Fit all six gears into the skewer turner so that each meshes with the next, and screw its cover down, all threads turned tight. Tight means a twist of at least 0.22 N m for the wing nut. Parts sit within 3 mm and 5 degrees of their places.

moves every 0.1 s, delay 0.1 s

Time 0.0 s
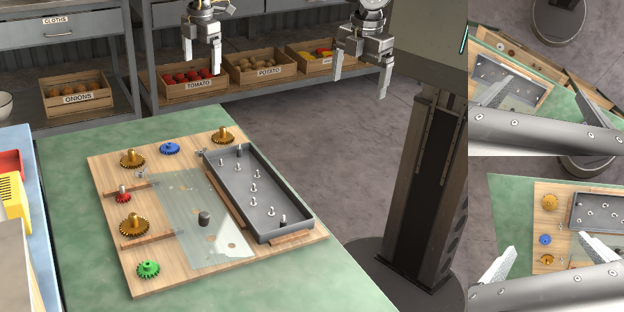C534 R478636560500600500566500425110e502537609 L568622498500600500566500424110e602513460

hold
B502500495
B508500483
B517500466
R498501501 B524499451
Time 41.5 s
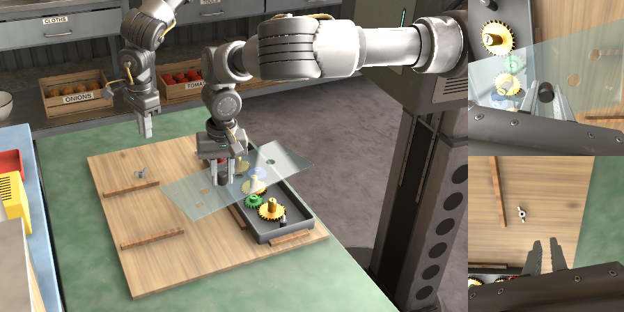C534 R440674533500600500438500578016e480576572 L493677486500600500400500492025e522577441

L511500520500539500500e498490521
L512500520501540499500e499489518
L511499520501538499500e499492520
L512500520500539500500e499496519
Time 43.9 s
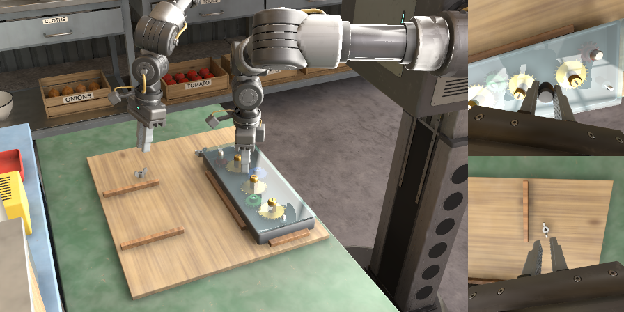C534 R441676518484598487438500578016e479579574 L507685510500600500509500600025e520582461

R501500500
hold
hold
hold
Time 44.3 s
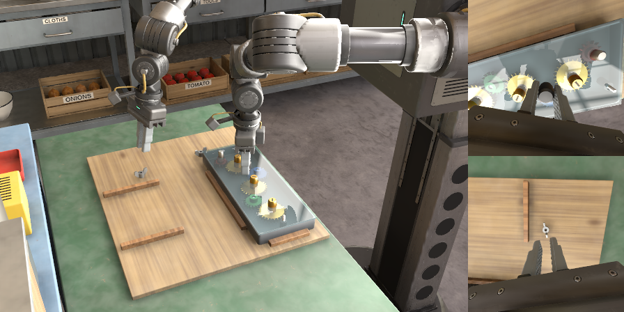C534 R441676518484598487438500578016e479579574 L507686510500600500509500600025e520583461

L500500500500500500521
hold
hold
hold
hold
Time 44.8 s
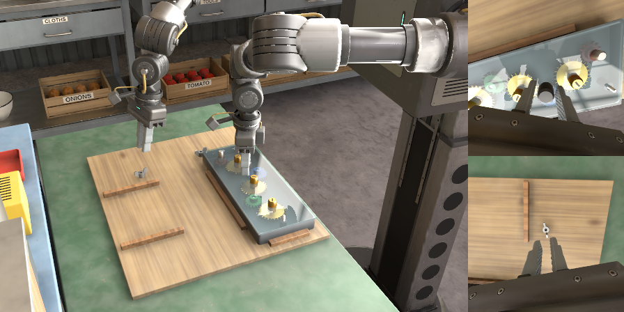C534 R441676518484598487438500578016e479579574 L507686510500600500509500600042e520583461

hold
R500501500 L500498500
R500511500 L500488500
R501523500500501500500 L499477498
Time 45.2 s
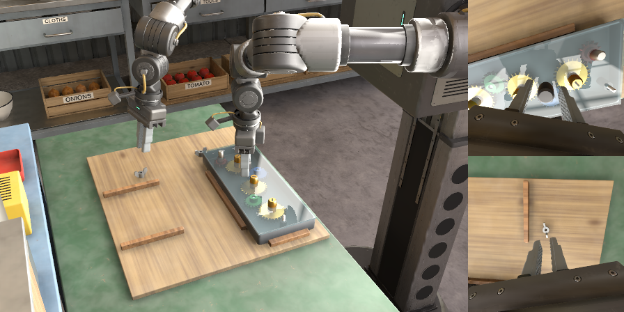C534 R441676518484598487438500578016e479579574 L507685510500600500509500600046e520583461

R501530500 L495468493
R501532500 L489466487
R500527500 L479478475
R500519499 L471493466
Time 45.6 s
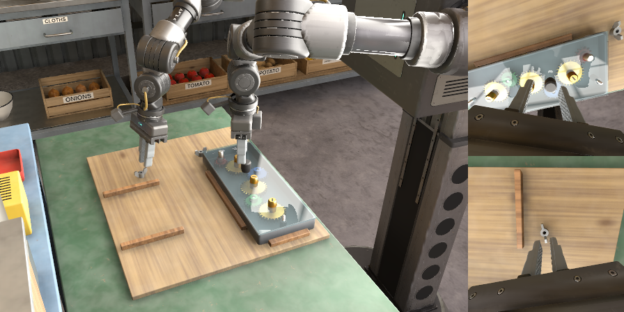C534 R441690519484598487438500579016e480589572 L502672505500600500509500600046e520573455

R500510499 L466501460
L465501459
L466501459
L467501461
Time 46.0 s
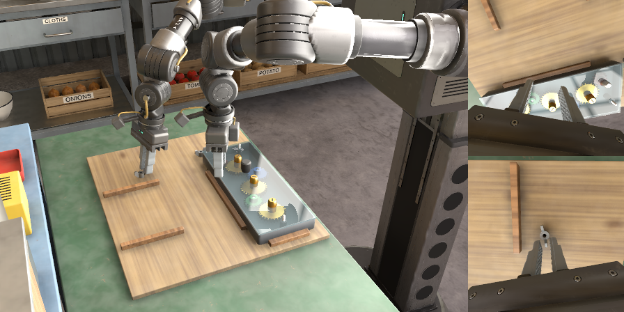C534 R441693518484598487438500579016e480591571 L489673490500600500509500600046e521573448

L466501461
L465501459
L465501460
L467501462
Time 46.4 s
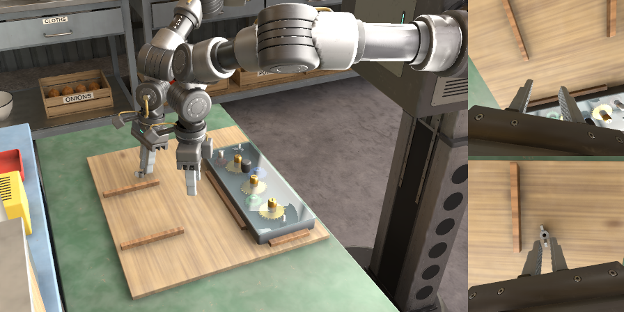C534 R441692518484598487438500579016e480591571 L475673473501600500509500600046e521574444

L473501469
L480501477e498514506
Re500497499 L490500488e499511504
L497500496
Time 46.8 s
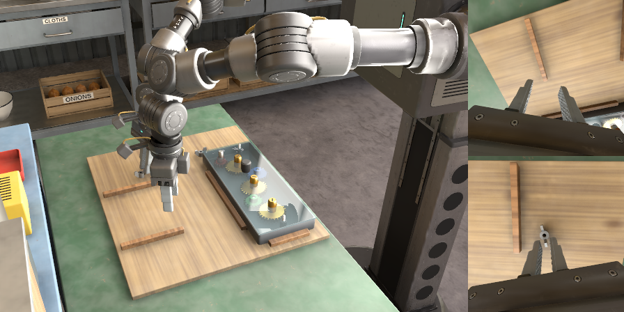C534 R441693518484598487438500579016e480591571 L464674461501600500509500600046e521580446

hold
hold
hold
hold
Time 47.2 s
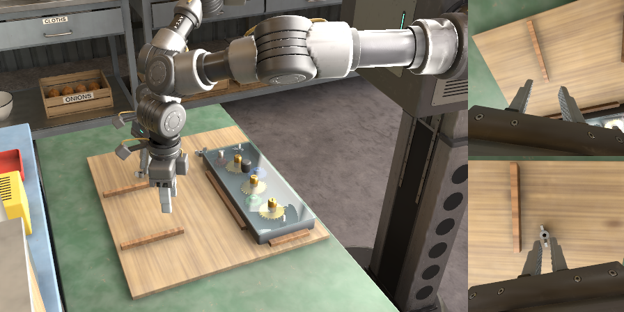C534 R441692518484598487438500579016e480590571 L464673461500600500509500600046e521580447

R500500500500500500484
hold
hold
hold
R500493500
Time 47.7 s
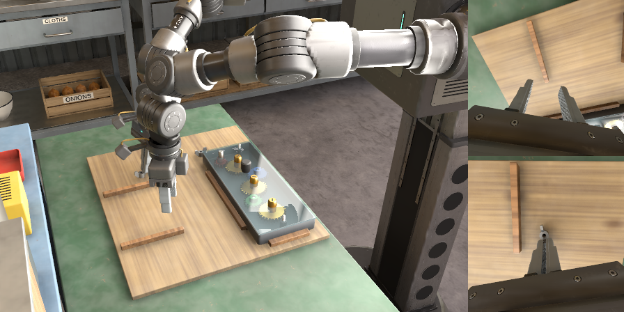C534 R441692518484598487438500579003e480590571 L464673461500600500509500600046e521580446

R500482500
R500469500
R501461500
R505459498
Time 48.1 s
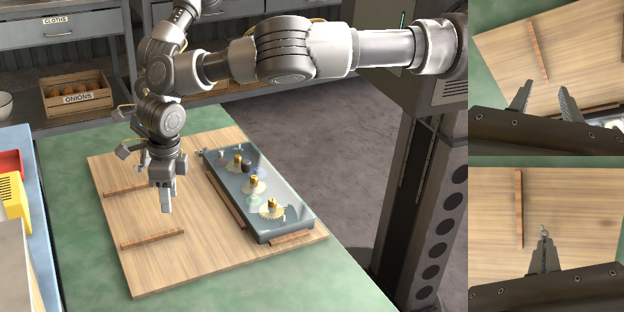C534 R441685518483598487438500579003e480585573 L464673461500600500509500600046e521580446

R513462493
R524473486
R536489479
R544499475
